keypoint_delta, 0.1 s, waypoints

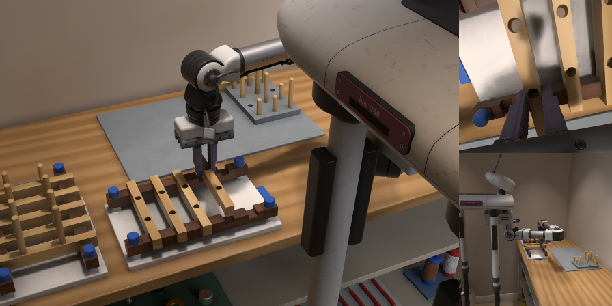R -51 769 1063, 0 100 0, -93 0 -37, 17. Base. Camera 855, 0 57 82, 100 0 0

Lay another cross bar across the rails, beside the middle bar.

R502511496483501495515501507 B500500500
